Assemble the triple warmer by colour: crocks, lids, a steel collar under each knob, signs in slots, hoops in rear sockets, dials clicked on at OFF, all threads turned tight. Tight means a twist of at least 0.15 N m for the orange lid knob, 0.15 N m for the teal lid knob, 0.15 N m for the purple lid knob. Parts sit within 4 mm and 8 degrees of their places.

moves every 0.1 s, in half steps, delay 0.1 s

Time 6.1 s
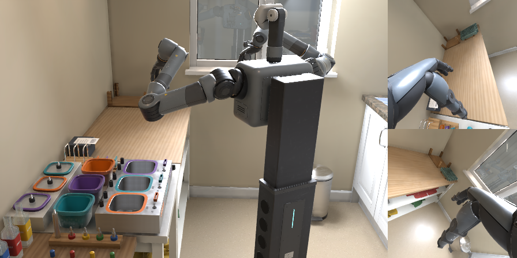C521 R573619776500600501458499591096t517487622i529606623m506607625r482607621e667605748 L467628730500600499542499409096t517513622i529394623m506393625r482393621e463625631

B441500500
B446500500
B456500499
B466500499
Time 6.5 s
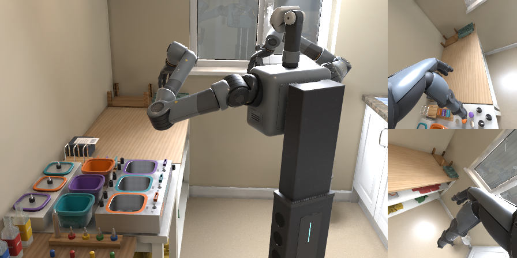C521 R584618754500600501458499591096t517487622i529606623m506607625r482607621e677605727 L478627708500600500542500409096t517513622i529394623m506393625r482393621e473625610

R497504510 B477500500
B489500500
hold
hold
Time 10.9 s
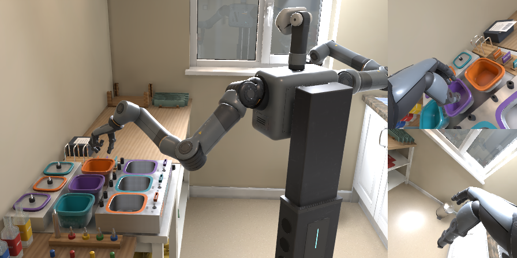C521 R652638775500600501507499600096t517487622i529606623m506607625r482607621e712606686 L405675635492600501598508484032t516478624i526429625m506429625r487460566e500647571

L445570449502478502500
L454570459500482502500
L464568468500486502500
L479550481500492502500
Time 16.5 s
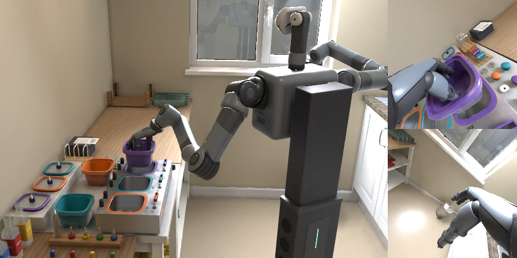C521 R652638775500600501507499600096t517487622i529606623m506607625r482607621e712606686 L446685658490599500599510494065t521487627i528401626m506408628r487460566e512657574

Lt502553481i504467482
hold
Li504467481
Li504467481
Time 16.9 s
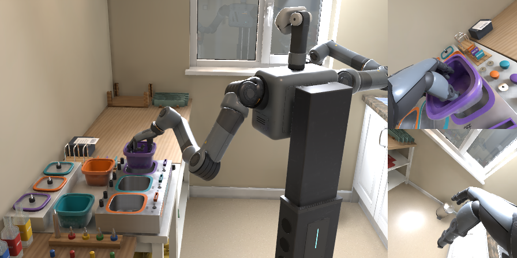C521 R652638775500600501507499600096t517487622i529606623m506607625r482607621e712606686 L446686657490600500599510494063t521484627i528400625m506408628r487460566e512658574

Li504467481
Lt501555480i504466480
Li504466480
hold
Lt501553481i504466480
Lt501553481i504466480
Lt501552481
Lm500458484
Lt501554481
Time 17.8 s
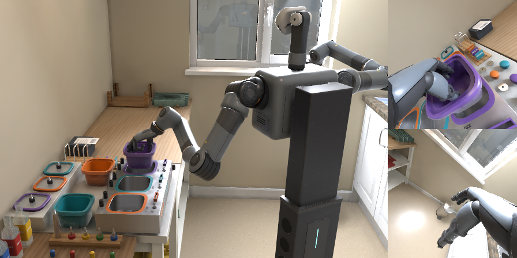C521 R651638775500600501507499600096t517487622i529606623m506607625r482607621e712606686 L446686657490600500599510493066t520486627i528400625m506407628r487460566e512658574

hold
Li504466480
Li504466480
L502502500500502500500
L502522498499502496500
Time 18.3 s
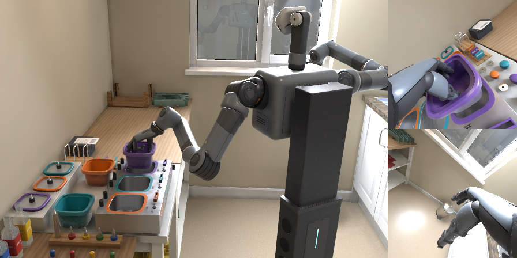C521 R652638775500600501507499600096t517487622i529606623m506607625r482607621e712606686 L446687657491600500599509493066t520485627i529399625m506406627r487460566e512658574

L502544498497502493500t502553482
L500560500498500498500
L500564502500496500500t502553482e510508503
L500552502m500460485e506506503
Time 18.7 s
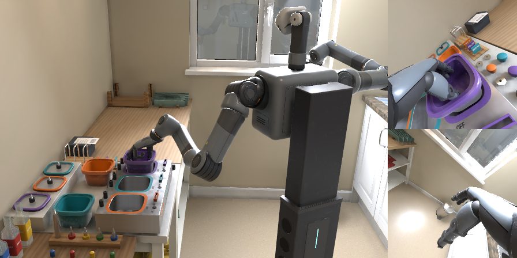C521 R651638775500600501507499600096t517487622i529606623m506607625r482607621e712606686 L446699657493600499600507493062t521480627i529398625m506405627r487460566e514659575

L500536502t501557482
L502520500i504468481
L502512498t498533493i501490496m500484495
L500504498t497520496i500505499m500499497
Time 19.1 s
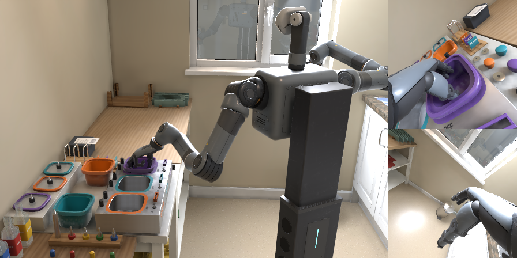C521 R652638775500600501507499600096t517487622i529606623m506607625r482607621e712606686 L446706658493600499600507494059t520480627i528400625m506408627r487460566e515660575

L498498500t497515496i499510499m500505497
L498498500500498500500t498513497i499508499m500506498
L498500500t499507498i499510500m500505500
Lt499502499i499512500m500504500
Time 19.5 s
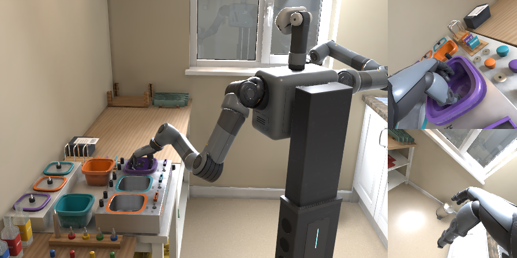C521 R652638775500600501507499600096t517487622i529606623m506607625r482607621e712606686 L445705658492600499600508495050t517483624i527412625m506421624r487460566e515660576

Lt499498500i499512500m500504501
L502500498i499511500m500503500
Lt500489498i500503500m500506499r500500499
L500500500t502471492i499511498m500514495r500500497
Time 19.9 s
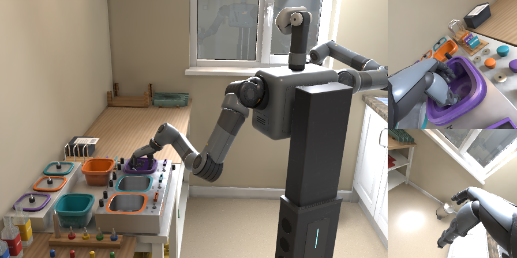C521 R652638775500600501507499600096t517487622i529606623m506607625r482607621e712606686 L445705658493600499600507495035t517477623i526423625m506427624r487460566e515660576

Lt503469491i499512498m500517495
Lt500506501i500502500m500499501r500500501
Lt499518505i500499501
Lt498521506
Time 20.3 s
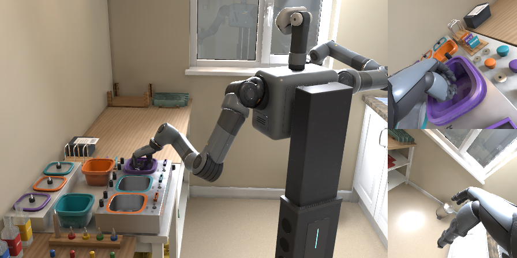C521 R652638775500600501507499600096t517487622i529606623m506607625r482607621e712606686 L445705658493600499600507495021t518469622i526429624m506432623r487460566e515660576

Lm500497501r500500501
hold
hold
L500480500
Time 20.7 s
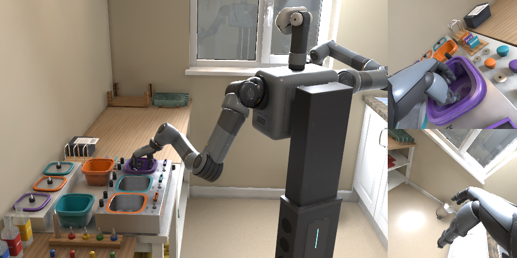C521 R652638775500600501507499600096t517487622i529606623m506607625r482607621e712606686 L445705658493600499600507495032t517478624i526429624m506429624r487460566e515660576

L500456498
L498432498
L500416500e480486497
L500408500e476486500
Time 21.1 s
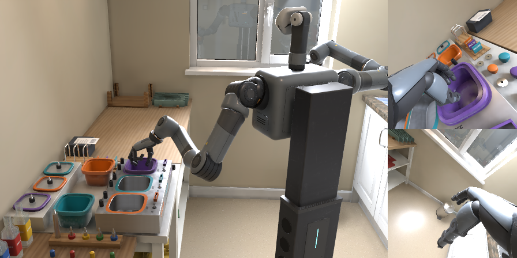C521 R652638775500600501507499600096t517487622i529606623m506607625r482607621e712606686 L445692658493600499600507495032t517478624i526429624m506429624r487460567e512658575

L498410502e473488508
L486422514
L472436526
L460456536
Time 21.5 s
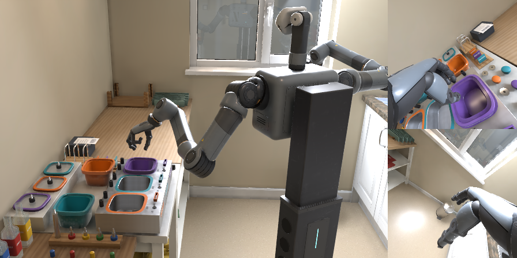C521 R652638775500600501507499600096t517487622i529606623m506607625r482607621e712606686 L441674661493600499600507495032t517478624i526429624m506429624r487460567e505656580

L457474542
L469486532
L481492517
L493496507
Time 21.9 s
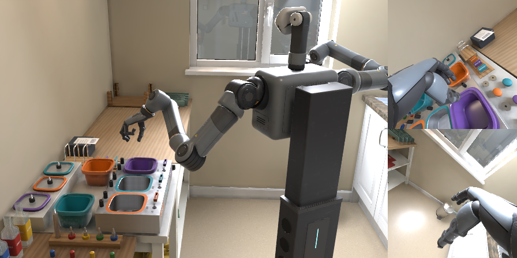C521 R652638775500600501507499600096t517487622i529606623m506607625r482607621e712606686 L435671667493600499600506495032t517478624i526429624m506429624r487460567e499655588

hold
hold
hold
B500500501
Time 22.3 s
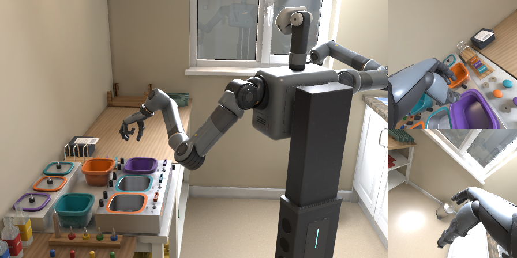C521 R652638775500600501507499600096t517487622i529606623m506607625r482607621e712606686 L435671667493600499600507495032t517478624i526429624m506429624r487460567e499655589

B501500507
B502500519
R498500500 L498500498 B504500534
L496502497 B505500547
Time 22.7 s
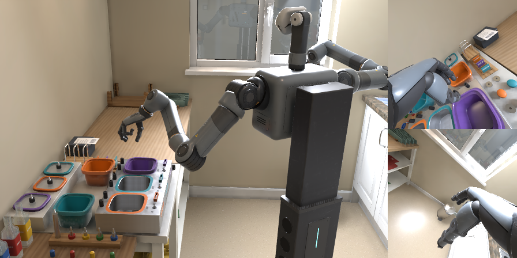C521 R644638778499600501502499600096t517487622i529606623m506607625r482607621e708606692 L433670660493600499600507500032t517478624i526429624m506429624r487460567e500655584

R494500501 L494504497 B506500557
R494500501 B507500565
B508501571
L500500498 B508501574
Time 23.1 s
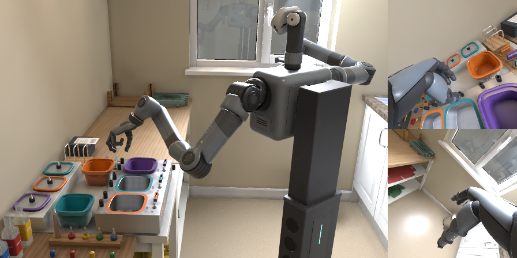C521 R610638785499600501483499599096t517487622i529606623m506607625r482607621e690606713 L425671629494600498598507518032t517478624i526429624m506429624r487460567e506655568

B509501576
B508501574
B508501569
R500498498 B507501563
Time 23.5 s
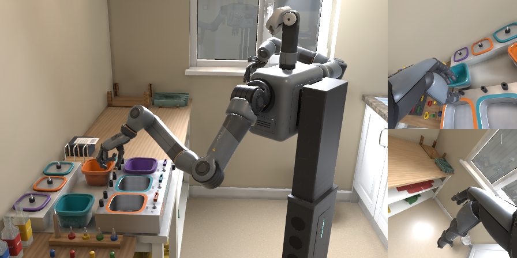C521 R566638785499600501460499592096t517487622i529606623m506607625r482607621e664606733 L425671588494600496591507542032t517478624i526429624m506429624r487460567e517655551

L502498500 B506500553
B505500542
R504500501 L502498502 B504500530
R504500503 B502500516
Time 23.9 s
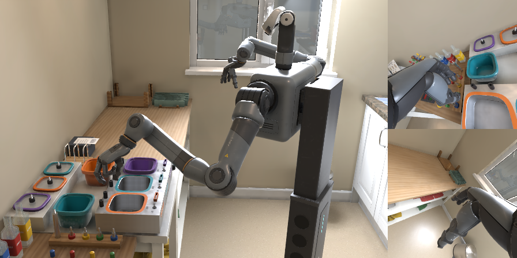C521 R546638782499600501450499587096t517487622i529606623m506607625r482607621e646606743 L428671570495600496585507552032t517478624i526429624m506429624r487460567e526655542

R506500503 L501498504 B503500506
L501498504 B513500506
B528501514
B543501524
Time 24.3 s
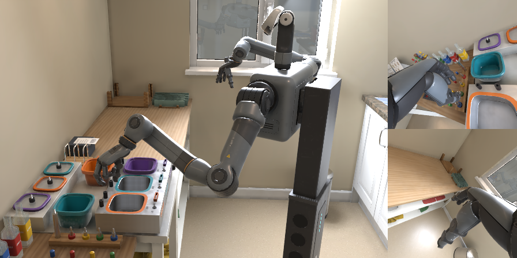C521 R540637783498600501448498585096t517487622i529606623m506607625r482607621e638606747 L427670569494600496584507554032t517478624i526429624m506429624r487460567e523655543

R479508505 L485510504 B552502529
L486508502 B556502529
B554502528
B548501523
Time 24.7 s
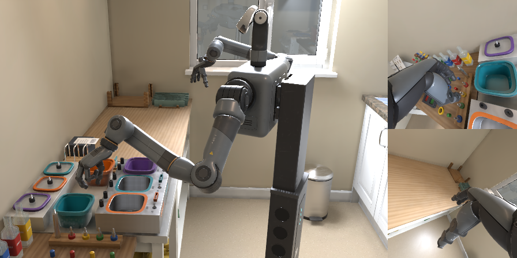C521 R501639789499600501440499580096t517487622i529606623m506607625r482607621e606606761 L409671565496600495579506561032t517478624i526429624m506429624r487460567e510655548

B536501518
R512496498 L508496499 B522500511
hold
hold
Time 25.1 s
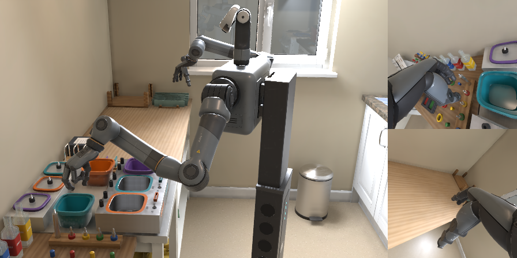C521 R486639790500600501437499578096t517487622i529606623m506607625r482607621e592606766 L401671564496600495576506564032t517478624i526429624m506429624r487460567e503655550

R510494498500500502500
hold
R496502501
hold
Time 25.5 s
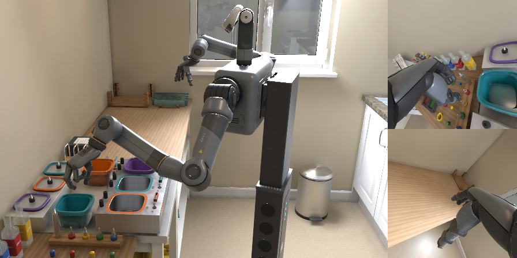C521 R488638790499600501437499578096t517487622i529606623m506607625r482607621e592606766 L403671563495600495576507564032t517478624i526429624m506429624r487460567e503655550

hold
hold
hold
hold
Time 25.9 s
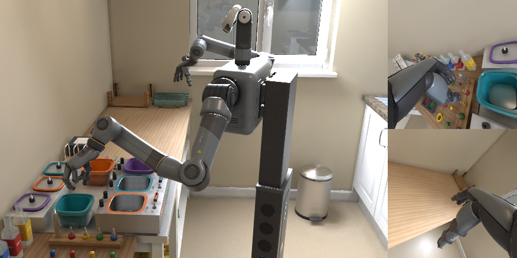C521 R488638790499600501437499578096t517487622i529606623m506607625r482607621e592606766 L403671563496600495576507564032t517478624i526429624m506429624r487460567e503655550

L498488512500508500500
L496476528500518500500
L496476542500528500500
L498484552500536500500
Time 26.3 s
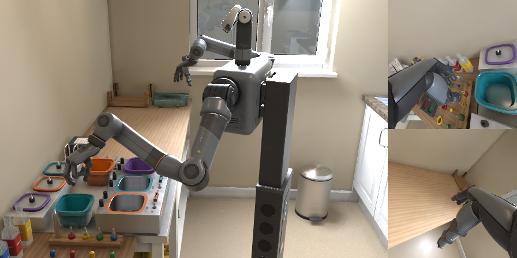C521 R487638790499600501437499578096t517487622i529606623m506607625r482607621e592606766 L402667568495600495584507554032t517478624i526429624m506429624r487460567e502654549

L497492558502538500500
L497498558502538500500
L495500558502540502500
L495504558500540502500
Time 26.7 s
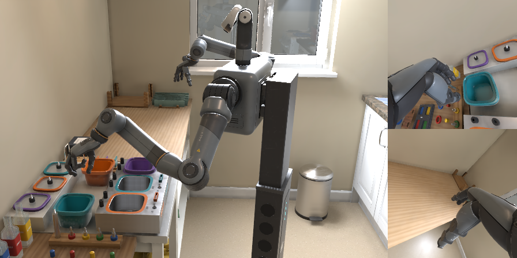C521 R488638790499600501437499578096t517487622i529606623m506607625r482607621e592606766 L402666581494600498596507528032t517478624i526429624m506429624r487460567e502654549

L495506558502538500500
L495506558502538500500
L495508558502540500500e491490495
L495508558502540500500
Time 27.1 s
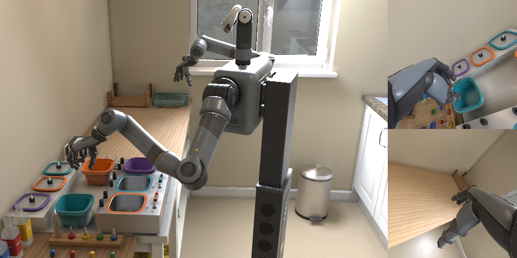C521 R488638790499600501437499578096t517487622i529606623m506607625r482607621e592606766 L400668594493600500600507498032t517478624i526429624m506429624r487460567e500652548

L496510556502538500500
L495510558502538502500
L497512558502538502500
L497512558500540500500
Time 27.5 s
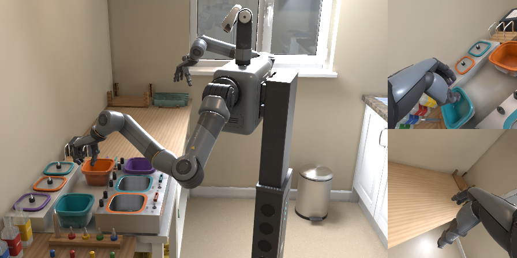C521 R488638790499600501437499578096t517487622i529606623m506607625r482607621e592606766 L400671609493600503594508466032t517478624i526429624m506429624r487460567e497651549

L496514556500540500500
L495514558502538500500
L495516558502538500500
L495514558502538500500
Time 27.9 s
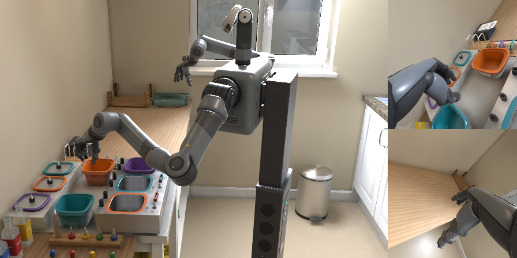C521 R488638790499600501437499578096t517487622i529606623m506607625r482607621e592606766 L398674621494600505580508440032t517478624i526429624m506429624r487460567e490649551

L495516558502538500500
L495516558502540502500
L496518556502540502500
L495518558502538500500
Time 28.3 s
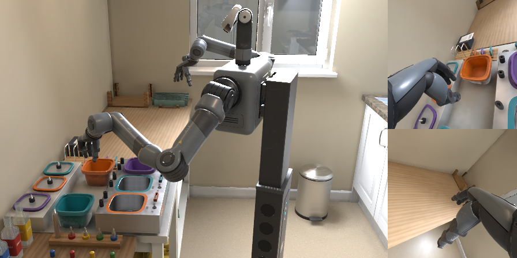C521 R488638790499600501437499578096t517487622i529606623m506607625r482607621e592606766 L398677633495600507561509421032t517478624i526429624m506429624r487460567e483648556

L495520558500538500500
L495522558500538500500
L495524558502538500500
L497524558502540500500
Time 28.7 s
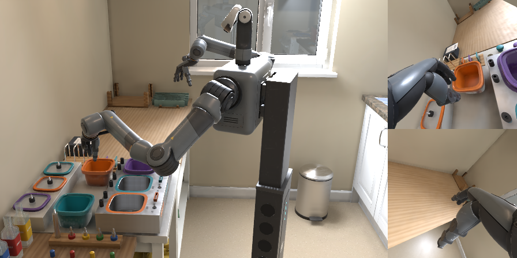C521 R488638790499600501437499578096t517487622i529606623m506607625r482607621e592606766 L397683647498600509532509406032t517478624i526429624m506429624r487460567e474646564

L495526558500540502500
L495530558500538502500
L496536554502534500500
L497540548502532500500
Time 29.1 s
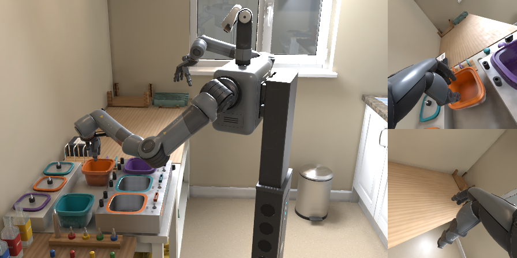C521 R488638790499600501437499578096t517487622i529606623m506607625r482607621e592606766 L396689658500600510508510401032t517478624i526429624m506429624r487460567e466645577

L499536532500522502500
L500524516500510502500
L501512504500504500500
hold
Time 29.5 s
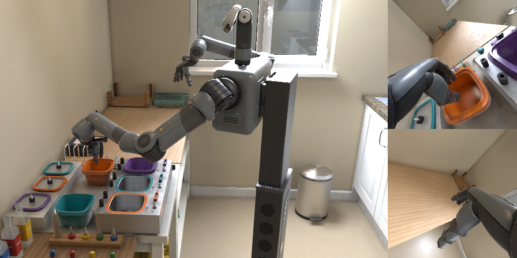C521 R488638790499600501437499578096t517487622i529606623m506607625r482607621e592606766 L396695663501600510497510401032t517478624i526429624m506429624r487460567e464644584

L500500498
hold
hold
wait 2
L498520498
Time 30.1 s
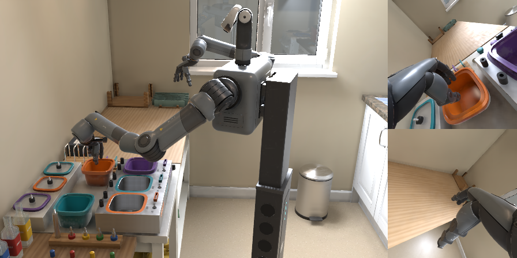C521 R487638790499600501437499578096t517487622i529606623m506607625r482607621e592606766 L396695663501600510497510401032t517478624i526429624m506429624r487460567e464644584

L498544498
L498560500
L498562500
L500548500
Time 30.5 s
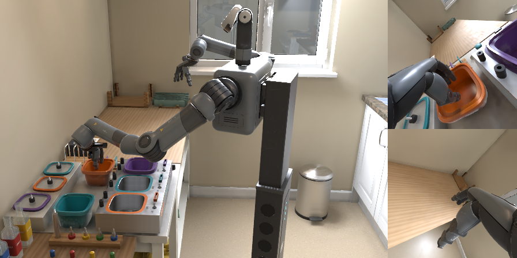C521 R487638790499600501437499578096t517487622i529606623m506607625r482607621e592606766 L395706662501599510497510401032t517478624i526429624m506429624r487460567e465646588

L502530500
hold
hold
hold
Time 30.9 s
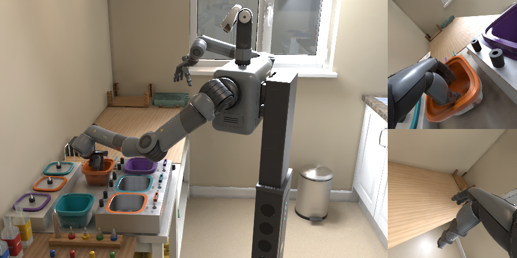C521 R488638790499600501437499578096t517487622i529606623m506607625r482607621e592606766 L396710662501599510497510401032t517477624i526429624m506429624r487460567e465647589

hold
L498504500t500502500i500498500m500498500
L500506500t500508500i501492500m500492500
Lt500515499i501487500m500487500
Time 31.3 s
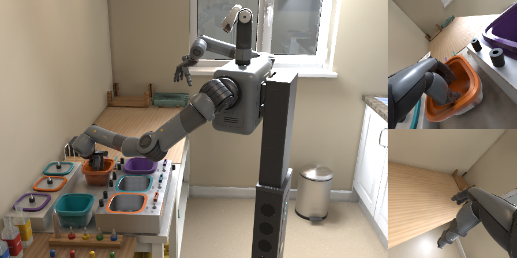C521 R488638790499600501437499578096t517487622i529606623m506607625r482607621e592606766 L395710663501599510497510401039t516480624i526425624m506424624r487460567e465647590

L500502498t501523499i502484500m500484500
Lt501529498i502483500m500482500
Lt501538495i502482500m500471499
Lt502542491i501484500m500461498
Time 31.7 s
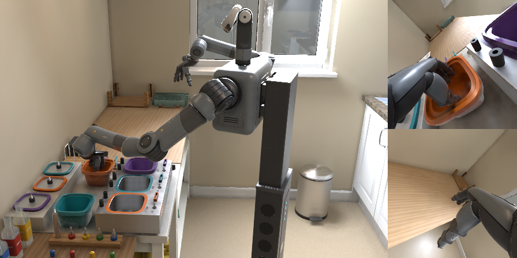C521 R488638790499600501437499578096t517487622i529606623m506607625r482607621e592606766 L395711662501599511497511401057t516489626i528408626m506423625r487460567e465647590

Lt503542488i501485498m500455495
Lt503543486i502485497m500452492
Lt504545483i502484496m500451488
Lt504548480i502484494m500451484
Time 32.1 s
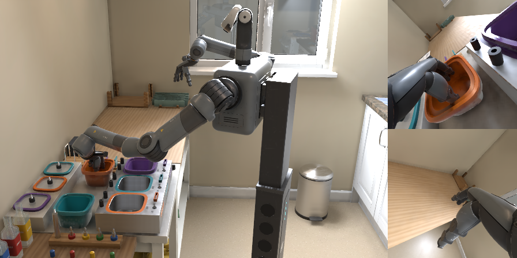C521 R487638790499600501437499578096t517487622i529606623m506607625r482607621e592606766 L395711662501600510497510401065t516490627i528404626m506411629r487460567e465647590

L500496502t504552478i502483493m500454483
L500478502t505555477
L500458500m500457484
L500442500t506556477i501488496
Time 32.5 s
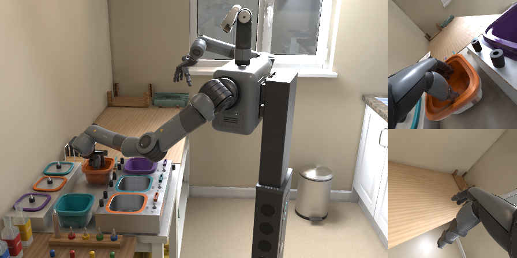C521 R487638790499600500437499578096t517487622i529606623m506607625r482607621e592606766 L395706662501600510497510401066t517488627i528401624m506409628r487460567e465647588

L502436498t506555477i501489497
L505420493i501490498
L508408485t506555478i501492499
L515402470t506555478i501494499m500457484
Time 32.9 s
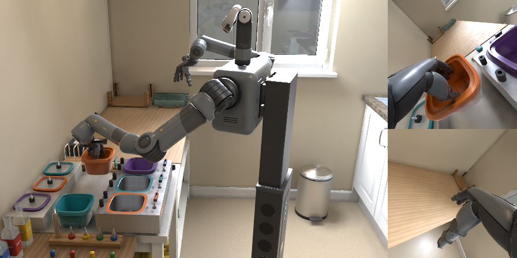C521 R487638790499600500437499578096t517487622i529606623m506607625r482607621e592606766 L396691661501600510497510401066t519488627i528402625m506410628r487460567e464644582

L525404455t506554478i501495498
L536416439i501494498
L540430425t506551479
L545444414500502498500t506551479
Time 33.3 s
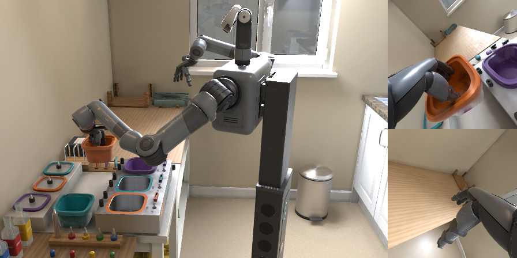C521 R487638790499600500437499578096t517487622i529606623m506607625r482607621e592606766 L402674648500600510497510401066t519491627i528404625m506413628r487460567e468642567

L548456410i501494499
L548468408i501495499
L551478405500502500500t505549479
L553488405i501495499
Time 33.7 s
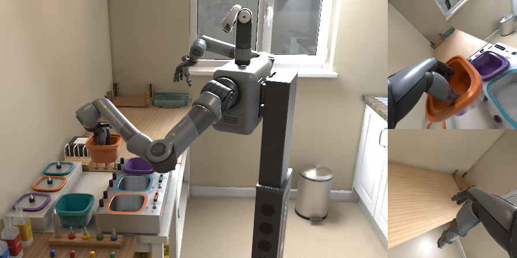C521 R487638790499600500437499578096t517487622i529606623m506607625r482607621e592606766 L413667629500600510496510401065t520493627i528406626m506415628r487460567e479639551

L553496403500502498500
L553504403
L551510403498502498500i500495499
L551518403t503547480
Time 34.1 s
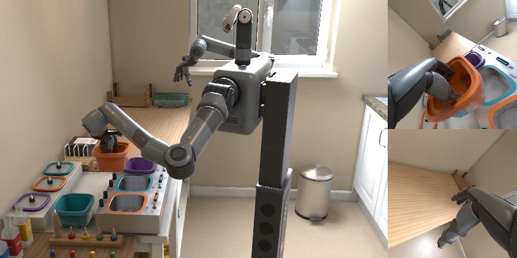C521 R487638790499600500437499578096t517487622i529606623m506607625r482607621e592606766 L424667608501600510494510401067t521495626i528407626m506415628r487460567e495638538

L551526405t503546481
L548534408500502500500t503544481m500450484
L546544412t502543482
L539554427
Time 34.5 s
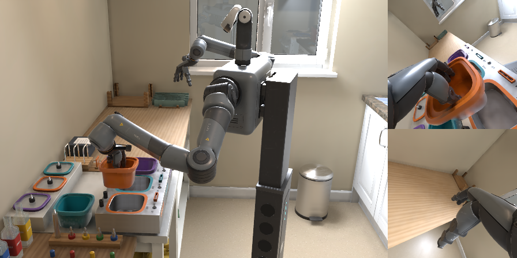C521 R487638790499600500437499578096t517487622i529606623m506607625r482607621e592606766 L434675589500599510493510401065t521498626i527412627m506420628r487460567e512638533

L530558446i501489498m500444484
L517546468498500498500t501542482i501488498
L508528485t501542481
L503510496t501542481i501487498m500443483
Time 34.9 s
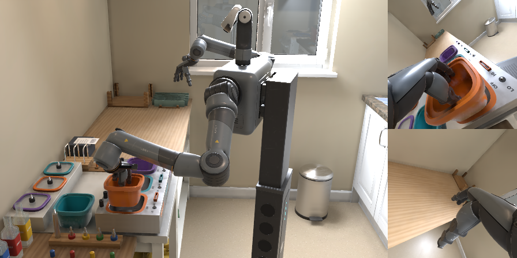C521 R487638790499600501437499578096t517487622i529606623m506607625r482607621e592606766 L439686581501600510493510401067t519499626i527411627m506420628r487460567e519640533

hold
Lt501541481i501487497
hold
Li501486497
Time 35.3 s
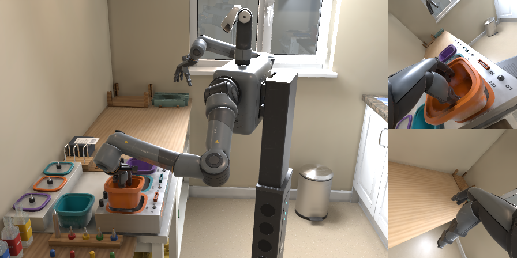C521 R487638790499600501437499578096t517487622i529606623m506607625r482607621e592606766 L439686581501600510493510401068t518499626i527411626m506418629r487460567e519640533

Li501486497
Li501486497
hold
Li501486497
hold
Lt502541482
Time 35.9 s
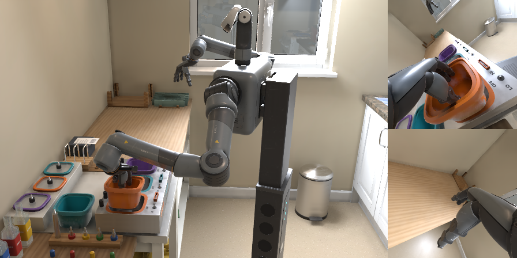C521 R487638790499600501437499578096t517487622i529606623m506607625r482607621e592606766 L439686581501600510493510401069t518499626i527410626m506417629r487460567e518640533

hold
hold
Lt502541482
hold
Li501487498
Lt503540483
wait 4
Lt503539483i501486497
hold
hold
L503512507504502501500i501485497m500447483e500500500
